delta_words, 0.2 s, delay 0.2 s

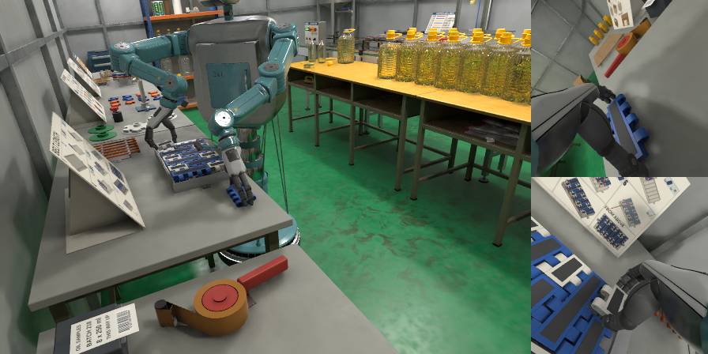R -417 442 1271, 9 99 7, -91 11 -41, 55, tips 15 10 124, 21 79 125, 4 80 126. L -117 505 945, 9 100 2, -38 2 93, 96, tips 15 26 115, 21 -119 116, 4 -119 118. Base. Camera 1365, -3 43 90, 100 8 0

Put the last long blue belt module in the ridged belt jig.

R down 4 tipaway 1 close 15t500510499i500494499m500496499 L up 1t500495503i500510506m500510506 B500500500
